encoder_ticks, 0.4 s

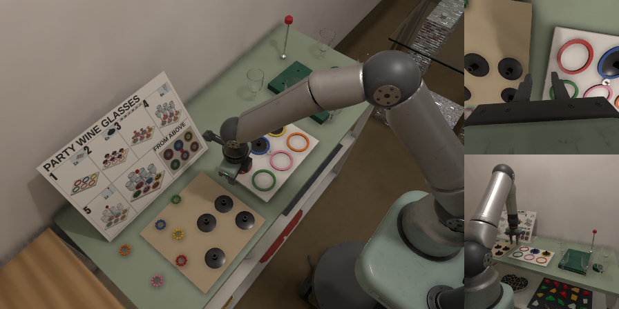R joints -11 40 13 98 -13 43 18, 545 194 69, 0 0 -100, 23 -97 0, 34. Torso joints 509. Camera 232 568 976, 35 -40 -85, -76 -65 -1
1918,2500,2198,3167,1905,2541,2250,34,509

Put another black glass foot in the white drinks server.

1848,2535,2219,3127,1878,2552,2313,34,510
